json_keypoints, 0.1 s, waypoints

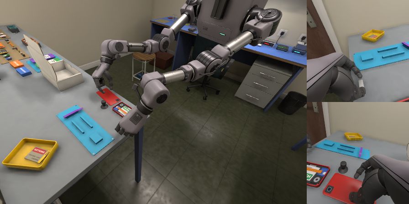R 736 -126 45, -8 38 -92, 100 9 -5, 20, tips 15 22 125, 23 70 126, 5 43 74, -11 40 66, -27 38 60. L 778 139 28, 9 -42 -91, -93 -36 7, 11, tips 15 -28 124, 22 -65 126, 5 -43 74, -11 -40 66, -27 -37 60. Base. Camera 932 494 521, -49 -56 -67, -80 60 8
{"right": {"points": [744.9, -172.1, 155.1, 715.7, -127.8, 45.6, 755.7, -124.3, 43.7], "thumb": [14.5, 21.6, 124.9], "index": [22.5, 70.1, 125.6], "middle": [5.0, 43.4, 74.3], "ring": [-11.3, 40.1, 66.0], "little": [-27.0, 37.6, 59.5]}, "left": {"points": [767.6, 189.1, 137.1, 763.8, 133.7, 29.6, 792.6, 144.7, 27.4], "thumb": [15.1, -28.1, 124.1], "index": [22.0, -64.9, 125.6], "middle": [5.0, -43.4, 74.5], "ring": [-11.3, -40.0, 66.5], "little": [-27.0, -37.4, 59.8]}, "base": [0.0, 0.0, 0.000]}

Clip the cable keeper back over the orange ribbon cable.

{"right": {"points": [744.6, -174.1, 143.9, 715.2, -130.0, 34.3, 755.6, -126.5, 32.4], "thumb": [14.2, 21.5, 124.8], "index": [22.6, 70.1, 125.6], "middle": [5.0, 43.4, 74.4], "ring": [-11.3, 40.1, 66.1], "little": [-26.5, 37.2, 58.6]}, "left": {"points": [767.6, 189.6, 137.1, 764.0, 134.3, 29.6, 792.4, 145.2, 27.3], "thumb": [15.2, -27.9, 124.2], "index": [22.0, -65.1, 125.6], "middle": [5.0, -43.2, 74.6], "ring": [-11.3, -40.0, 65.7], "little": [-27.6, -38.6, 58.3]}}
